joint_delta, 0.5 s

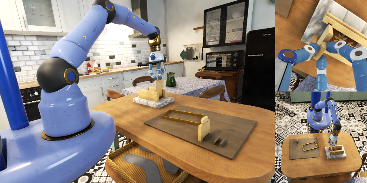R joints -23 41 -23 70 11 72 -87, 612 78 169, 0 -8 -100, 2 100 -8, 14, tips 0 -12 148, 15 9 147, -14 9 147. Torso joints 547. Base. Camera -56 -489 299, 64 73 -23, 74 -67 -8

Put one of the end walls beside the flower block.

R490505497504487492502486t500512494i496490496m504490496 B500500500
